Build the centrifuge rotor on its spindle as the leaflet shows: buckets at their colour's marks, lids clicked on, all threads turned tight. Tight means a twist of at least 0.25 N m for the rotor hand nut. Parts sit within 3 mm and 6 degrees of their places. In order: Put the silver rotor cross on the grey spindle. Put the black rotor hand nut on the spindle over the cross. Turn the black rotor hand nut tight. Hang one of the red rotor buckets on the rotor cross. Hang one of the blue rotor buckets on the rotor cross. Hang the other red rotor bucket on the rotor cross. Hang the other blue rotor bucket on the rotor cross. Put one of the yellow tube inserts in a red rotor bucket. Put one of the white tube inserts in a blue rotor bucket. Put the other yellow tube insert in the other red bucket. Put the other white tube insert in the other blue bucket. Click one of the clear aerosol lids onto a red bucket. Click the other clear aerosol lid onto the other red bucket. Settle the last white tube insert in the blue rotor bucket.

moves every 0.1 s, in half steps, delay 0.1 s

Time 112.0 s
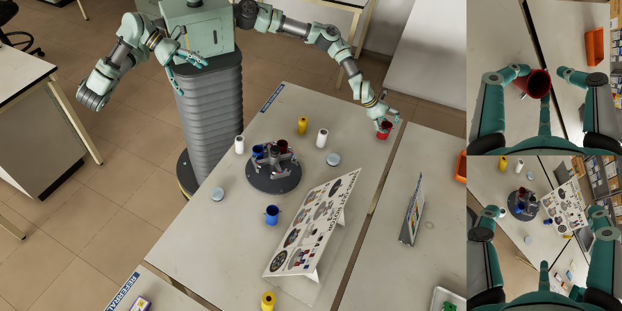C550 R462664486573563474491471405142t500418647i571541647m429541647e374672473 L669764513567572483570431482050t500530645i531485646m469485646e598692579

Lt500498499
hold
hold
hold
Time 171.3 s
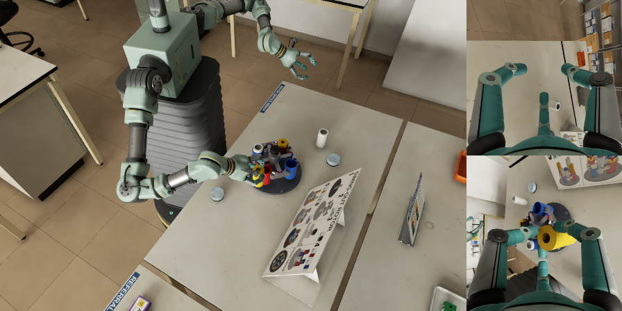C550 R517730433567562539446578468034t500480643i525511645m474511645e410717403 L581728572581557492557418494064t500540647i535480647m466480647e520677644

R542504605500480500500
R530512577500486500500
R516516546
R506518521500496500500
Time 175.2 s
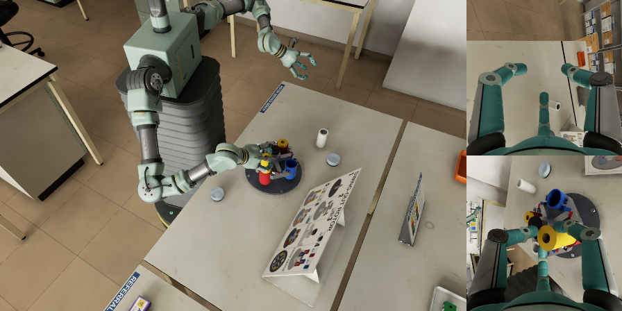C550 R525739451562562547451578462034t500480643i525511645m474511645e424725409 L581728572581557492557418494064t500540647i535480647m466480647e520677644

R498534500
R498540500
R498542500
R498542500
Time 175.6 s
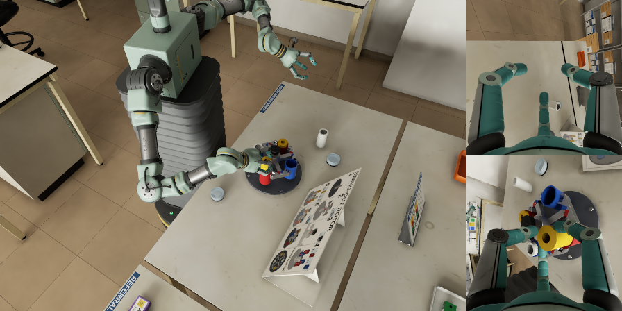C550 R525745451562562548451578462034t500480643i525511645m474511645e422728411 L581728572581558492557418494064t500540647i535480647m466480647e520677644

R498540502i489498497e496520520
R498536502t500495502i494500499m507500499
R498530502t500487503i502505501m498505501
R500522500t500482503i508508501m492508501
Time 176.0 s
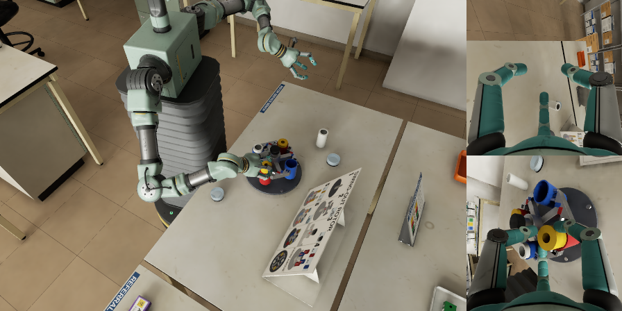C550 R525751451562562548451578462037t500477644i526511646m474512646e421730413 L581728572581557492557418494064t500540647i535480647m466480647e520677644

Rt500486502i509508501m491508501
R500502502i508506500m491508501
R500496502i503503500
R500492502m499502500
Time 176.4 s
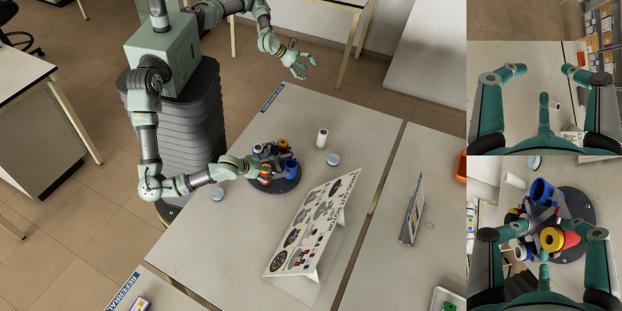C550 R526754451562562548451578462064t500461647i535520647m465521647e421731414 L581728572581558492557418494064t500540647i535480647m466480647e520677644

R500490502m501499500
Ri500499500
hold
R498496500
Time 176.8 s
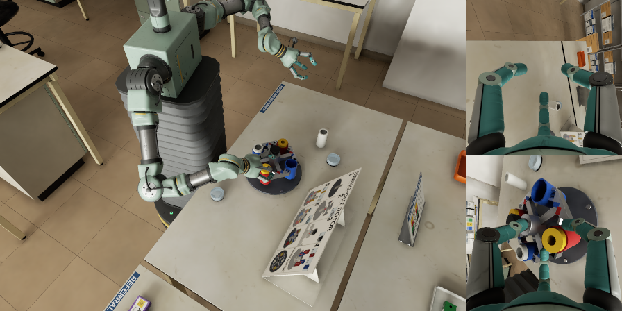C550 R526753451562562547451578462064t500461647i535520647m465520647e421731414 L581728572581558492557418494064t500540647i535480647m466480647e520677644

R498496500
hold
hold
hold
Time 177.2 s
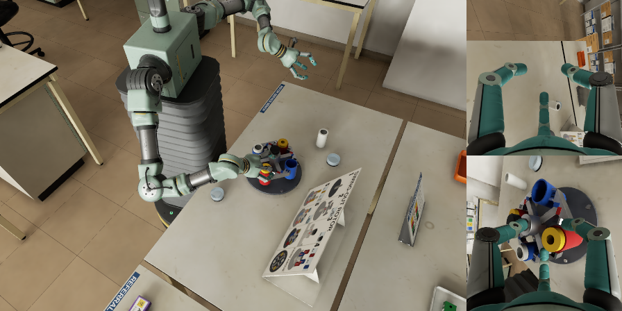C550 R526753451562562547451578462063t500461647i535520647m465520647e421731414 L581728572581557492557418494064t500540647i535480647m466480647e520677644

hold
R498498500
hold
hold
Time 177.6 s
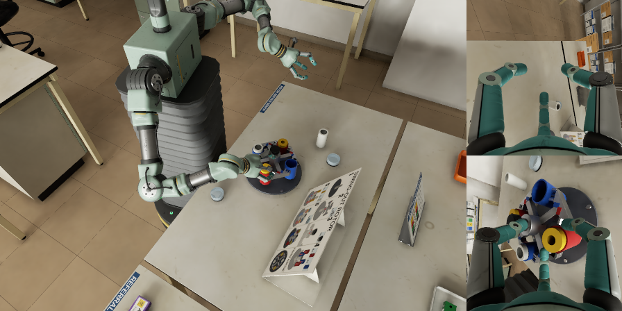C550 R526753451562562547451578462063t500461647i535520647m465520647e421731414 L581728572581557492557418494064t500540647i535480647m466480647e520677644

hold
R498498500
hold
R496492498 L498500496t500498500i498501500m502501500
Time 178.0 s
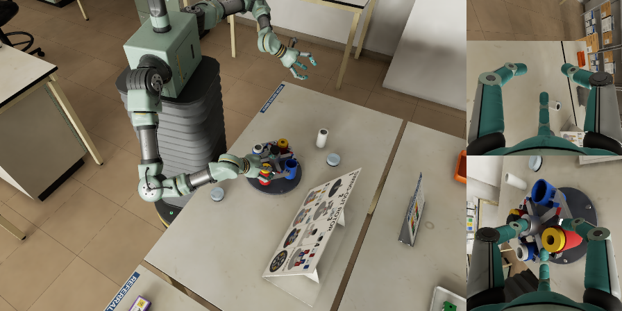C550 R526753451562562547451578462063t500461647i535520647m465520647e421731414 L581728572581557492557418494064t500540647i535480647m466480647e520677644

R492478495 L500504482500502500500t500494499i493504499m506504499
R486460481500502500500 L504510456500506502500t500498500i498501500m502501500
R477442449500508500500 L510520421500512504500
R468436414502518500500 L515528389501518508500t500501500
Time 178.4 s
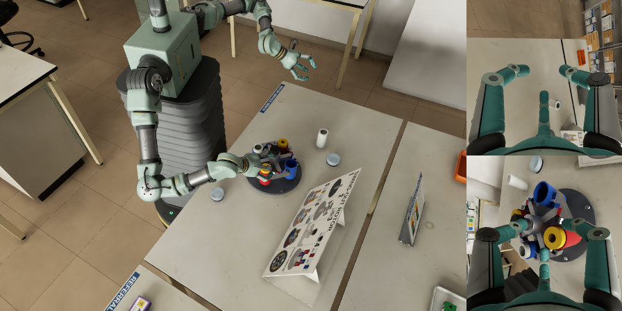C550 R524748448563562547450578462063t500461647i535520647m465520647e420728411 L582730567581558490558419493057t500537647i531482647m469482646e523678640

R463440384502528498500e443460468 L519536367501522510500
R461450367502538496500e432468477 L520538357503528512500
R460456359502544496500e431474487 L520538355503530512500
R460458357502550496500 L520538357505532513500
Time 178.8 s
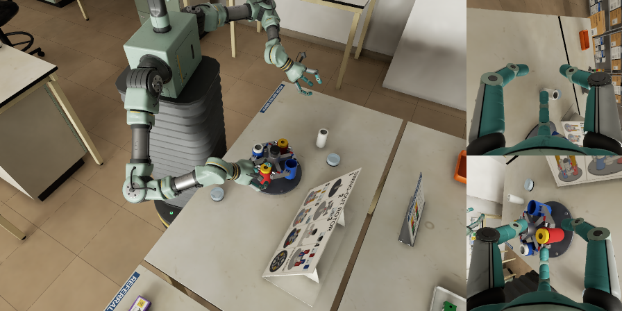C550 R520740430570561537446579472063t500461647i535520647m465520647e412723407 L585736547575563481561422485058t500537646i532481647m468482647e531681628

R462458356501552494500 L520538359505532513500
R462460358501552494500 L520538359505532513500
R464460362500548496500 L522536361503528512500
R465462372500540496500 L521536373503524510500e526504382
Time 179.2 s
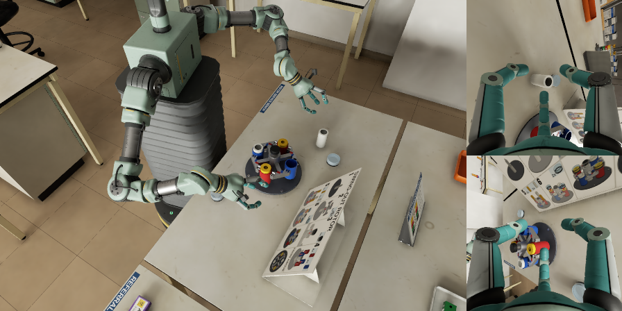C550 R514733406579559516442581489063t500461647i535520647m465520647e401719406 L589743522566569471563428471058t500537646i532481647m468482647e538682609

R471466389500532498500 L520540399501516506500
R476474413500522498500 L515540429502510502500
R484478442 L510534461
R489486469498506500500 L506524482
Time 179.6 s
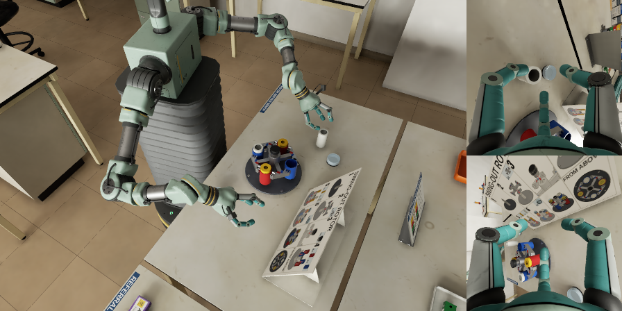C550 R509729387582558502442582500063t500461647i535520647m465520647e396716405 L592750505561572466562431464058t500537646i532481647m468482647e542684592

R493490487498504500500
hold
hold
hold
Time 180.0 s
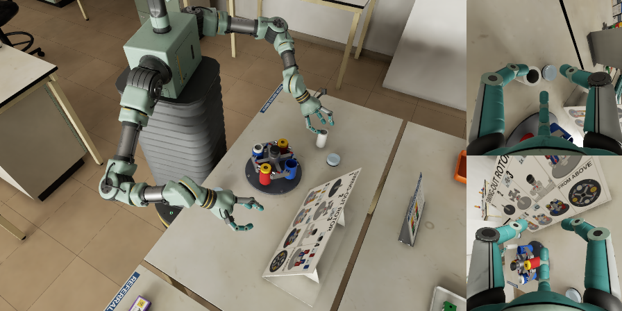C550 R508728384582558500442582500063t500461647i535520647m465520647e396715405 L592752504561572466562430464058t500537646i532481647m468482647e541686589

hold
hold
hold
R499496506 L500496504
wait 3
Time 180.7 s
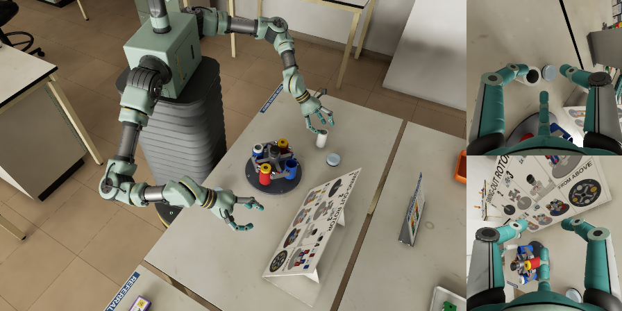C550 R508728384582558500442582500063t500461647i535520647m465520647e396715405 L592752504561572466562430464058t500537646i532481647m468482647e541686589

L502504502
L506510501
L510524497
L515534493
L513540495
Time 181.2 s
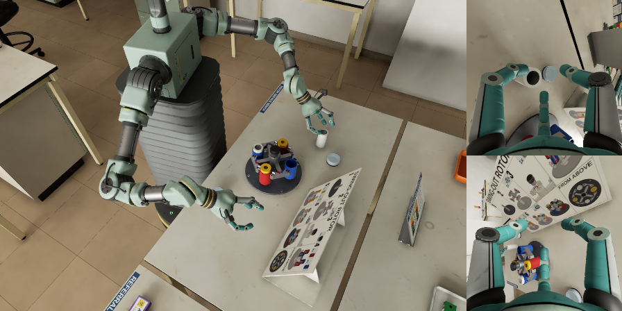C550 R508728384582558500442582500063t500461647i535520647m465520647e396715405 L594754504561572466562430464058t500537646i532481647m468482647e541687588

L506540497
L502530502
L498520502t500496500i496502500m504502500
Lt500488500i489506500m510506500
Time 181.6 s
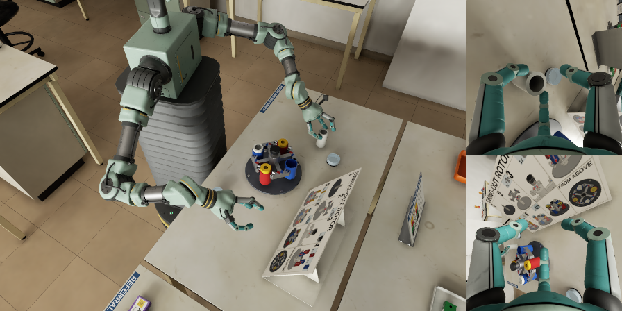C550 R508728384582558500442582500063t500461647i535520647m465520647e396715405 L595761503561572466562430464058t500537646i532481647m468482647e540691586

L498500502
Lt500498499i496503498m504503498
Lt500499498i492504496m508504496
Lt500496497i488506494m512506494
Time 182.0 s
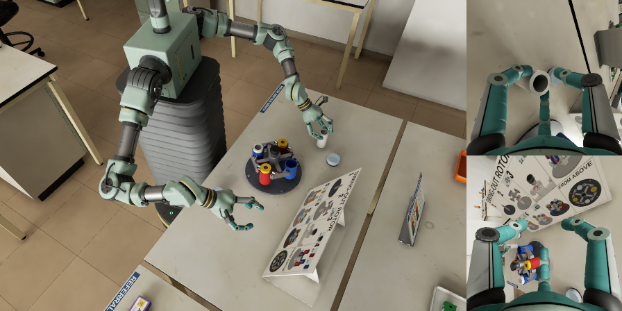C550 R508728384582558500442582500063t500461647i535520647m465520647e396715405 L595762503561572466562430464043t500527646i527486648m472486647e540692585

Lm512505496
hold
Lt500499500
Li488502497
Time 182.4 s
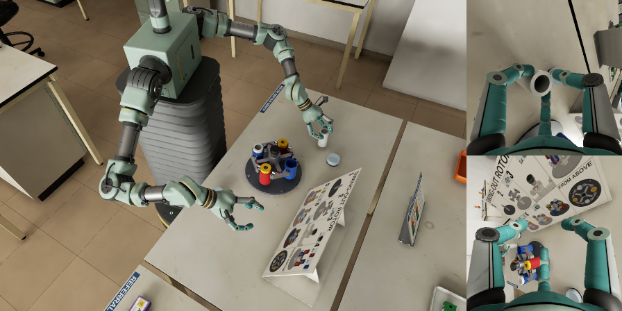C550 R508728384582558500442582500063t500461647i535520647m465520647e396715405 L595762503561572466562430464038t500523643i527489645m474489645e540692585

hold
hold
L498482504
L498462504
L498426502498502502500
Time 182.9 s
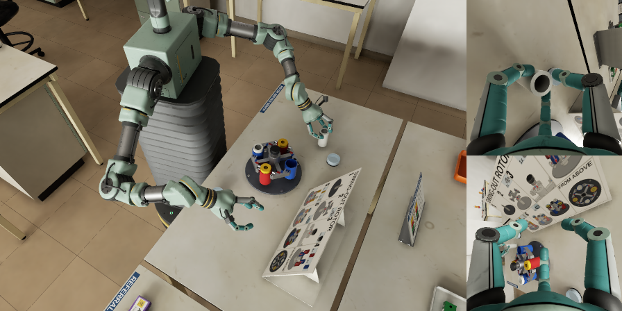C550 R508728384582558500442582500063t500461647i535520647m465520647e396715405 L595761503561572466562430464038t500523644i527489646m474489645e540692585

L498396502
L494372497500504502500
L483366486502506502500
L462382462502506500500
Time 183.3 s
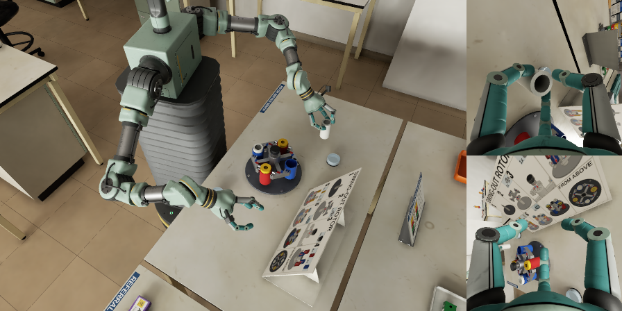C550 R508728384582558500442582500063t500461647i535520647m465520647e396715405 L595745502560572464562431464038t500523644i527489646m474489645e542683588

L440408438502508500500
L420444416500508502500
L409470403500508502500
L406488398500506502500
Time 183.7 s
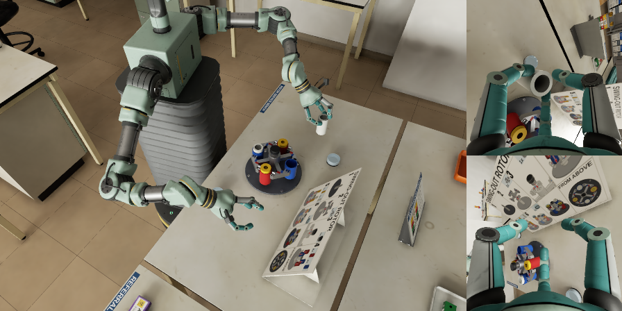C550 R508728384582558500442582500063t500461647i535520647m465520647e396715405 L585731492557573462561431460038t500523644i527489646m473489645e543672584

L404494396502508502500
L404496398
L404496398502508500500
L405498400500506500500
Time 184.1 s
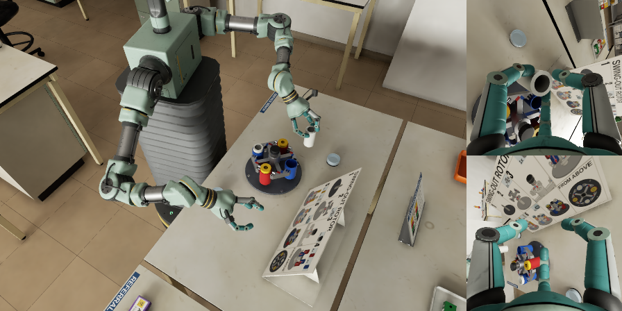C550 R508728384582558500442582500063t500461647i535520647m465520647e396715405 L570730474555574461560432458038t500523644i527489646m473489645e542671568

L409500405500506500500
L423508422
L443514442
L467520469500502500500
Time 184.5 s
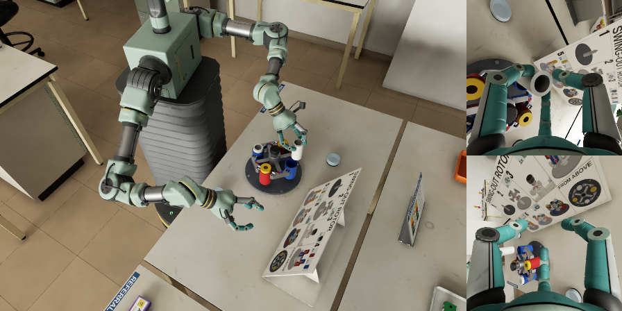C550 R508728384582558500442582500063t500461647i535520647m465520647e396715405 L556731459554574460559433455038t500523644i527489646m473489645e538671552

L483520488
L494512499
hold
hold
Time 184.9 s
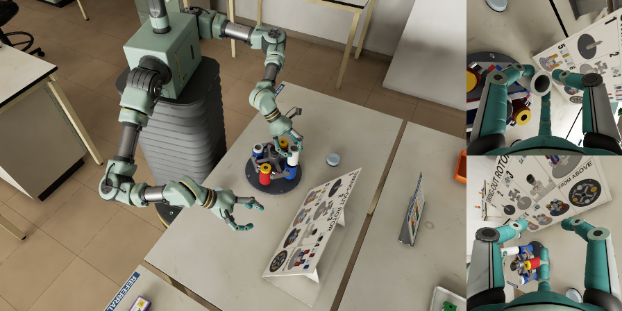C550 R508728384582558500442582500063t500461647i535520647m465520647e396715405 L553734456554574459559433455038t500523644i527489646m473489645e536674547

hold
hold
hold
hold
hold
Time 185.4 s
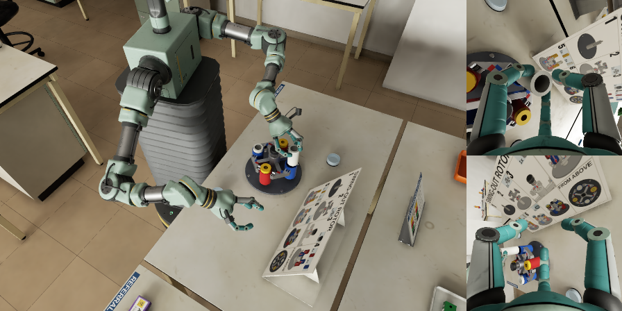C550 R508728384582558500442582500063t500461647i535520647m465520647e396715405 L553734456554574459559433455038t500523644i527489646m473489645e536674547

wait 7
L498502504500500504500
L495506506499500506500
L495512506499500506500
L496514504
L498518504
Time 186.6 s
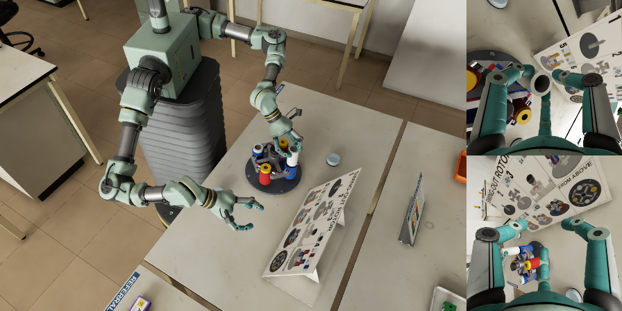C550 R508728384582558500442582500063t500461647i535520647m465520647e396715405 L552736456552575459560434455038t500523644i527489646m473489645e536675547

L498520502
L498526502
L498534502500500500500
L498542504
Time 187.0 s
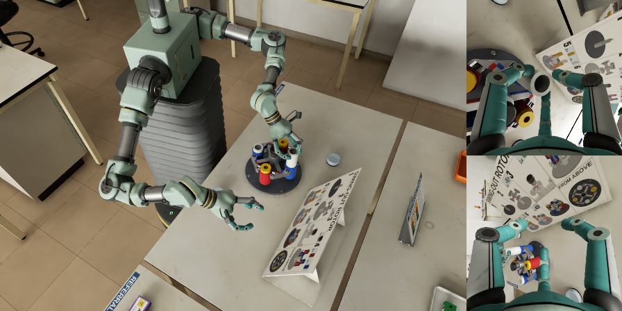C550 R508728384582558500442582500063t500461647i535520647m465520647e396715405 L552740456551575459561434455038t500523644i527489646m473489645e535679547

L499548506
L499550506
L499550506i489502497
L500542504t500504501i494500498m507500498
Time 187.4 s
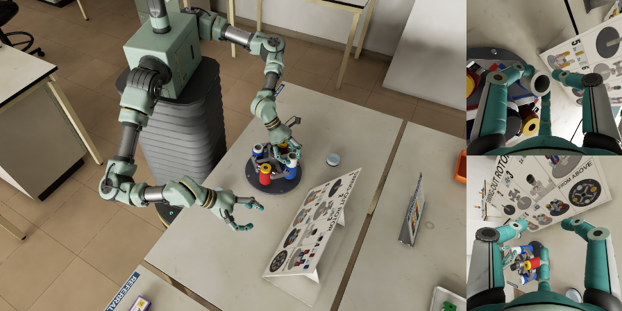C550 R508728384582558500442582500063t500461647i535520647m465520647e396715405 L552748456551576459561435455038t500523644i527489646m473489645e535683547

L500532504t500511502i502495500m499495500
L500520502t500515503i507492501m493492501
L502512502t500512502i507492501m492493501
L502506502i506493501m491491502
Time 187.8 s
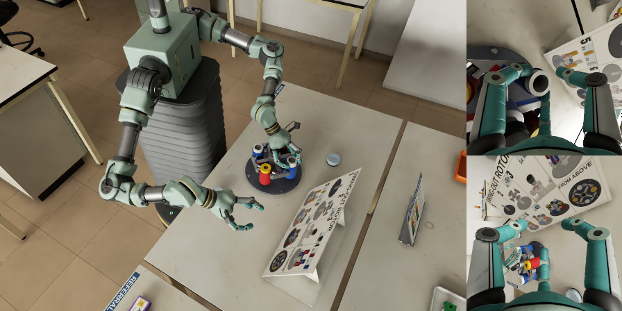C550 R508728384582558500442582500063t500461647i535520647m465520647e396715405 L553753456551575459561434455048t500533646i530485646m473487645e534687547

L502502502i502497500m490489503
L502500500m489488503
L502498500m489487503
Lm488486503
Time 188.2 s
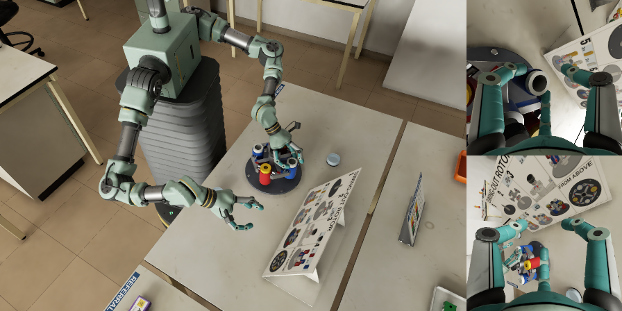C550 R508728384582558500442582500063t500461647i535520647m465520647e396715405 L553753456551575459561434455059t500539647i534480647m470486644e534687547

hold
Lm501500500
Lm503502500
Lm504503500
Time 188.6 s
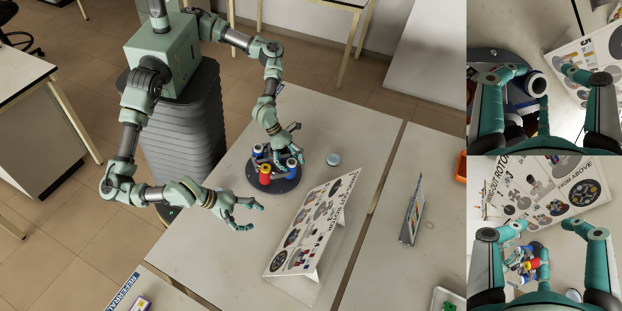C550 R508728384582558500442582500063t500461647i535520647m465520647e396715405 L554754456551576459561435455067t500539647i534480647m462477647e534687547

hold
hold
Lm501501499
L498496502
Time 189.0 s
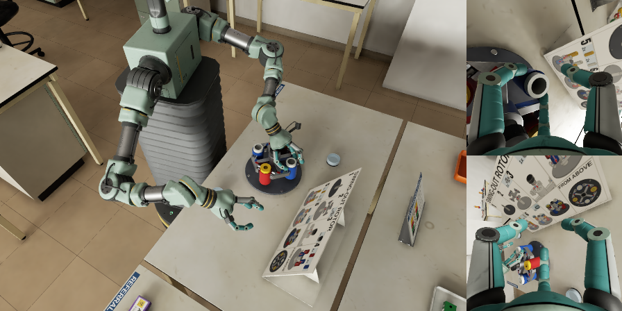C550 R508728384582558500442582500063t500461647i535520647m465520647e396715405 L554754456551576459561435455064t500539647i534480647m465479647e534687547

Lm500501500
hold
hold
L493482505
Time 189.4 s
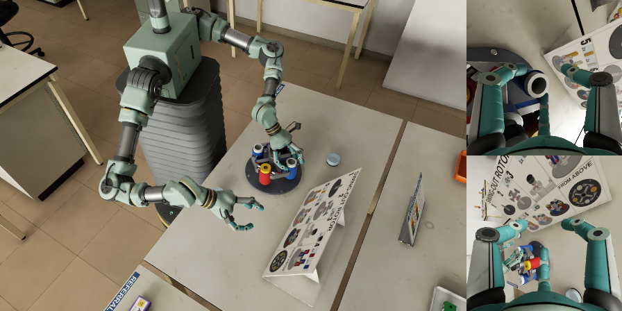C550 R508728384582558500442582500063t500461647i535520647m465520647e396715405 L553754456551576459561435455063t500539647i534480647m465480647e533687546

L489462509
L484424515
L480394516
L478384516
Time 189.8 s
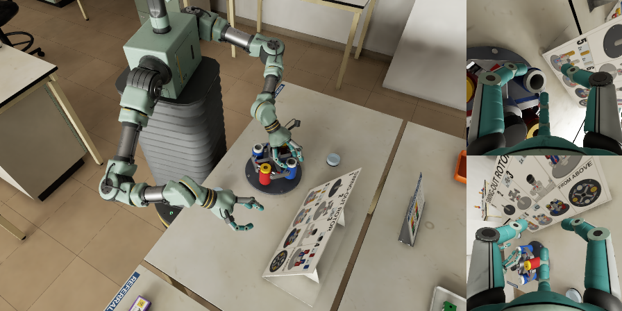C550 R508728384582558500442582500063t500461647i535520647m465520647e396715405 L552749457551576459561435455063t500539647i534480647m465480647e535684547

L479396512
L485424511
L491450507
L495474506
